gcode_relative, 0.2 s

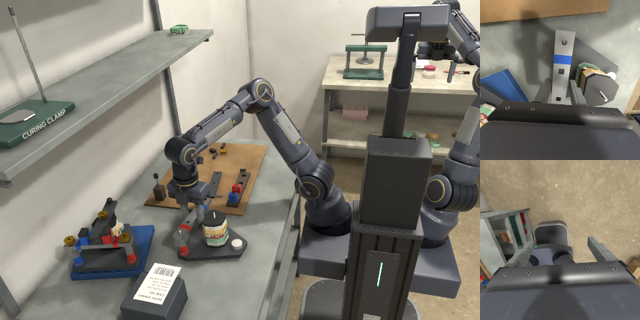R 418 -153 311, 0 0 -100, 0 -100 0, 110. L -197 530 94, 0 0 -100, -14 -99 0, 36. Base. Camera -953 124 799, 81 26 -53, 27 -96 -7

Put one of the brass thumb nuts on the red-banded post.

T1 G91 G1 X-0.2 Y0.3 Z0.1
T2 G91 G1 X5.5 Y2.9 Z18.0 A-0.1 B0.0 C1.4 S36.3
